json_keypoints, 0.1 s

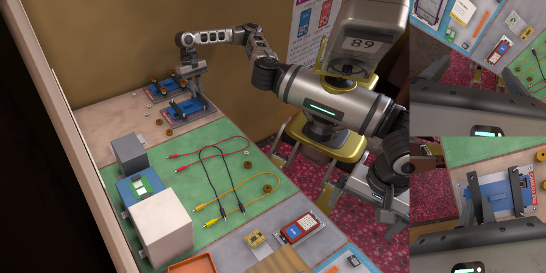R 111 -474 73, 15 38 -91, 93 -35 0, 18. L 380 199 217, 0 0 -100, 0 -100 0, 110. Base. Camera 840 138 794, -55 -43 -71, -62 79 -1
{"right": {"points": [93.8, -519.0, 183.1, 93.5, -466.9, 73.3, 129.4, -480.5, 73.5]}, "left": {"points": [380.4, 199.4, 337.4, 380.5, 134.5, 217.4, 380.5, 264.5, 217.4]}, "base": [0.0, 0.0, 0.000]}

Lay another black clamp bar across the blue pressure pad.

{"right": {"points": [94.3, -520.9, 178.5, 102.7, -470.8, 69.3, 121.7, -478.2, 69.3]}}
